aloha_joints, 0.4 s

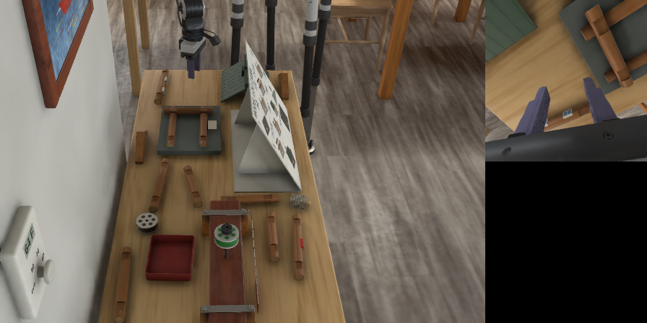R joints 43 106 -107 93 106 -72 -55, 789 9 131, 1 1 -100, 99 17 1, 45. Torso joints 681. Base. Camera 2233 867 1094, -71 -33 -63, -44 90 3
[0.747, 1.855, -1.873, 1.616, 1.855, -1.259, -0.956, 0.41, 0.681, 0.000, 0.000, 0.000]

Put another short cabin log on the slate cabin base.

[0.747, 1.855, -1.873, 1.616, 1.855, -1.259, -0.956, 0.41, 0.681, 0.003, 0.076, -0.100]
